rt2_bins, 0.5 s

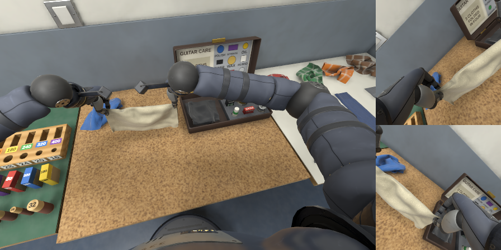R 533 -18 183, 0 0 -100, 100 9 0, 0, tips 16 39 123, 16 54 124, 7 45 62, -11 43 56, -22 42 51. L 535 222 175, 0 0 -100, -99 11 0, 0, tips 14 -41 122, 16 -54 124, 7 -45 63, -10 -43 56, -22 -42 51. Base. Head -8 55. Camera 122 -10 627, 57 -8 -82, -14 -99 0

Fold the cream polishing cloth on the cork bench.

0 134 127 119 128 125 130 255 128 128 128 128 128 128 128 128 128 128 128 128 128 128 128 134 129 119 129 125 126 255 128 128 128 128 128 128 128 128 128 128 128 128 128 128 128 128 128 128 128 128
